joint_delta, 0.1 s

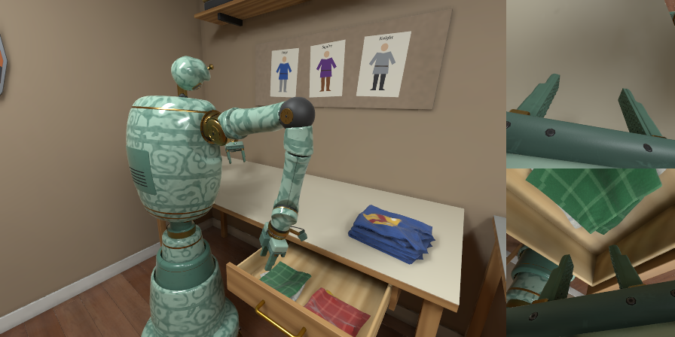R joints 22 107 -105 118 146 -9 -21, 33 -458 785, -5 30 -95, -58 -79 -22, 50. L joints 65 30 -53 75 132 -116 -42, 510 136 936, -28 -51 -81, -88 48 0, 80. Torso joints 331. Base. Camera -522 -881 1320, 73 62 -29, 65 -76 -1

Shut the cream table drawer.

R458527536521448518480508 B500500500
